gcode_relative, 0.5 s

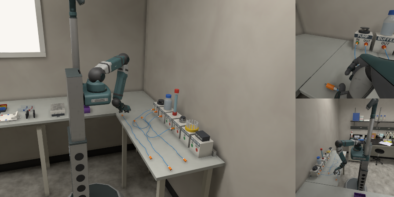R 343 299 58, -4 61 -79, 100 2 -4, 15, tips 17 26 107, 17 68 108, 7 43 74. Camera -189 -1581 897, 35 87 -34, 93 -36 4

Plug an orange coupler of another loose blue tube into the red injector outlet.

G91 G1 X-1.2 Y8.1 Z-23.9 A-0.7 B-1.8 C2.5 S15.1
